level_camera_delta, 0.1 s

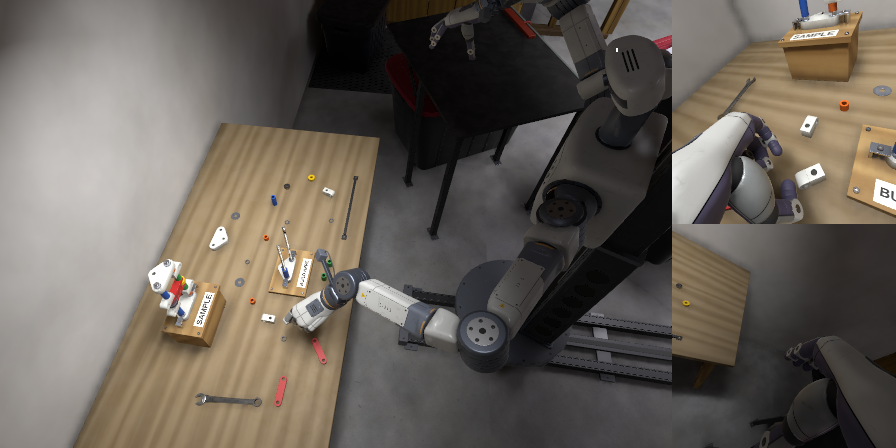R 296 742 1077, 0 100 0, -85 0 53, 96, tips 15 -12 123, 21 106 124, 4 106 125, -13 107 122, -28 104 102. L -138 1105 453, -23 94 24, 82 5 57, 18, tips 17 -24 106, 17 -70 107, 6 -44 74, -10 -40 66, -21 -39 59. Base. Camera 1157, -3 83 56, 100 4 0

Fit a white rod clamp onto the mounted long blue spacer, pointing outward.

R500500500 L499502502500500500501t500500500i500499500m500500499r500500499l500500499 B500500500
